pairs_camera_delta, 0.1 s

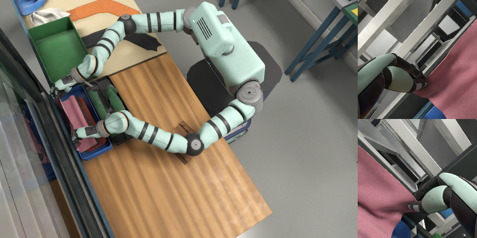R -499 -91 1129, -54 56 63, -69 13 -71, 0, tips 13 33 105, 18 42 105, 4 42 105. L -394 83 1060, -61 48 63, 72 1 69, 0, tips 17 -37 104, 20 -44 106, 4 -38 104. Base. Camera 1938, 8 -40 -91

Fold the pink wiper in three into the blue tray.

R: position x=+1 y=+2 z=+7 rotation rx=+0.2 ry=+0.1 rz=+0.0 thumb thumb_x=+3 thumb_y=+25 thumb_z=-11 index index_x=-2 index_y=-15 index_z=-7 middle middle_x=+0 middle_y=-9 middle_z=-4 | L: position x=+1 y=+2 z=+7 rotation rx=+0.4 ry=+0.3 rz=-0.1 thumb thumb_x=-2 thumb_y=-21 thumb_z=-10 index index_x=-3 index_y=+15 index_z=-7 middle middle_x=+0 middle_y=+3 middle_z=-2 | base forward=+0 left=+0 turn_left=+0.0
